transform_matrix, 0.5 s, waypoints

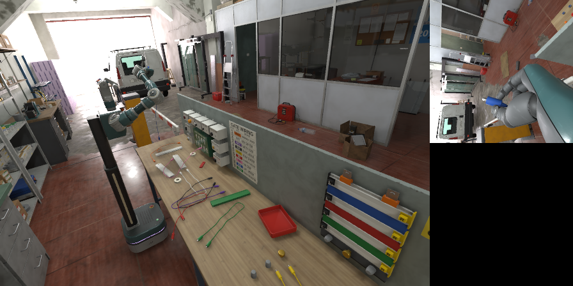R 456 219 1607, 13 98 13, 88 -6 -47, 2, tips 16 35 124, 16 60 125, 7 45 63, -10 43 56, -22 42 51. Base. Camera -1 -1808 1763, 41 80 -44, 86 -50 -11
matrix: 0.453 0.881 0.133 0.456 -0.173 -0.060 0.983 0.219 0.874 -0.469 0.126 1.607; gripper: 0.002; thumb: 0.016 0.035 0.124; index: 0.016 0.060 0.125; middle: 0.007 0.045 0.063; ring: -0.010 0.043 0.056; little: -0.022 0.042 0.051
base: 0.000 0.000 0.000

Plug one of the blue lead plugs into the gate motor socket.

matrix: 0.454 0.881 0.133 0.452 -0.173 -0.060 0.983 0.219 0.874 -0.469 0.125 1.608; gripper: 0.000; thumb: 0.017 0.043 0.122; index: 0.017 0.053 0.123; middle: 0.007 0.044 0.063; little: -0.021 0.042 0.051
